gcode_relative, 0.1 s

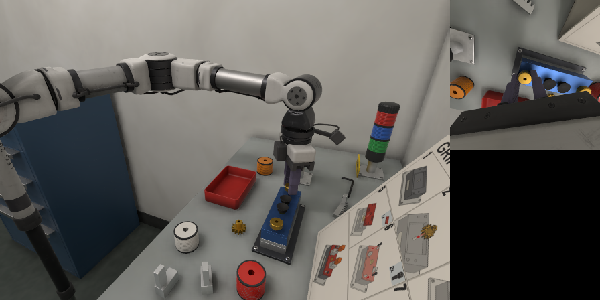R 824 -8 75, 0 0 -100, -9 -100 0, 24. Base. Camera 594 -459 409, 14 89 -44, 99 -17 -2

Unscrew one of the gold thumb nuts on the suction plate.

G91 G1 X0.0 Y0.4 Z0.1 A0.1 B-0.1 C11.8 S0.0
